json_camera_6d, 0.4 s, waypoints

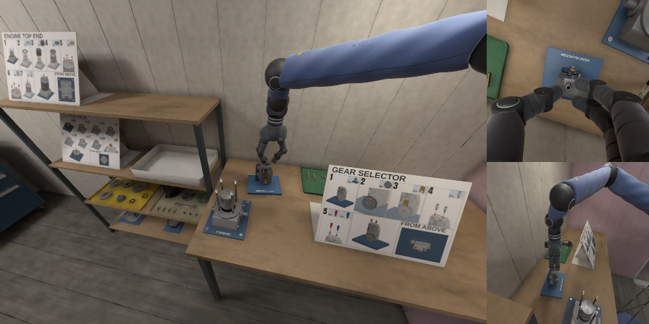R 122 -12 741, -1 79 61, -99 7 -10, 15, tips 0 -19 176, 15 18 178, -15 17 178. Base. Camera 1452, 0 -79 -62
{"arm": {"position": [0.122, -0.012, 0.741], "rotation": [0.125, 0.609, -0.783, -0.992, 0.073, -0.101], "gripper": 0.015, "thumb": [0.000, -0.019, 0.176], "index": [0.015, 0.018, 0.178], "middle": [-0.015, 0.017, 0.178]}, "base": [0.000, 0.000, 0.000]}

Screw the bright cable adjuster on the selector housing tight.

{"arm": {"position": [0.117, -0.010, 0.738], "rotation": [0.809, 0.365, -0.460, -0.587, 0.497, -0.639], "gripper": 0.015, "thumb": [0.000, -0.020, 0.176], "index": [0.015, 0.018, 0.179], "middle": [-0.015, 0.018, 0.178]}, "base": [0.000, 0.000, 0.000]}
